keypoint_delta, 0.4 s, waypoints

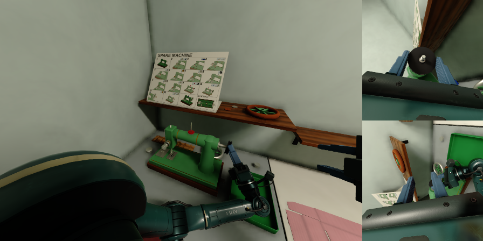R 334 204 206, 16 50 85, -8 86 -50, 37. L 209 345 402, -29 -58 76, 29 71 65, 58. Base. Head 44 27. Camera 1359, 0 46 89, 100 0 0

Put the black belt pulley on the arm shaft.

R500500500 L499499500496494495502507507 B500500500 E500500
